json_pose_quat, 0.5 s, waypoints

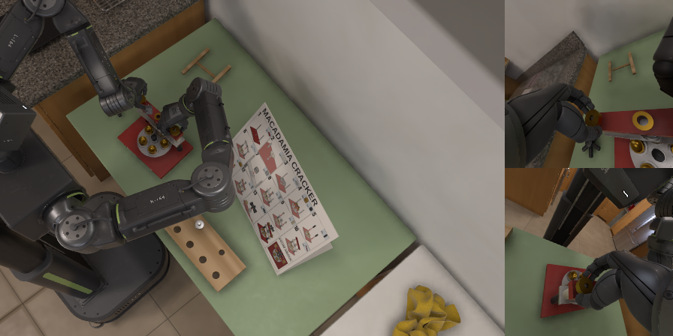R 431 -64 169, 0 1 -100, -86 51 0, 30, tips 13 18 105, 20 61 105, 5 61 105, -9 34 55, -18 33 50. L 418 80 169, 0 0 -100, -77 -64 0, 30, tips 13 -18 104, 20 -61 105, 5 -60 106, -9 -34 56, -18 -33 50. Base. Camera 155 -612 1550, 25 21 -94, 74 -67 4
{"right": {"position": [0.431, -0.064, 0.169], "rotation": [0.000, -0.495, 0.869, 0.003], "gripper": 0.030, "thumb": [0.013, 0.018, 0.105], "index": [0.020, 0.061, 0.105], "middle": [0.005, 0.061, 0.105], "ring": [-0.009, 0.034, 0.055], "little": [-0.018, 0.033, 0.050]}, "left": {"position": [0.418, 0.080, 0.169], "rotation": [0.000, -0.905, 0.426, -0.001], "gripper": 0.030, "thumb": [0.013, -0.018, 0.104], "index": [0.020, -0.061, 0.105], "middle": [0.005, -0.060, 0.106], "ring": [-0.009, -0.034, 0.056], "little": [-0.018, -0.033, 0.050]}, "base": [0.000, 0.000, 0.000]}

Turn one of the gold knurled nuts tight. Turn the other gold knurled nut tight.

{"right": {"rotation": [-0.001, -0.189, 0.982, 0.000], "gripper": 0.009, "thumb": [0.014, 0.031, 0.102], "index": [0.019, 0.054, 0.104], "middle": [0.005, 0.054, 0.103], "ring": [-0.009, 0.034, 0.054], "little": [-0.018, 0.033, 0.048]}, "left": {"position": [0.418, 0.079, 0.170], "rotation": [0.000, -0.721, 0.693, 0.000], "gripper": 0.009, "thumb": [0.013, -0.028, 0.103], "index": [0.019, -0.053, 0.104], "middle": [0.005, -0.052, 0.104], "ring": [-0.009, -0.034, 0.054], "little": [-0.017, -0.033, 0.049]}}
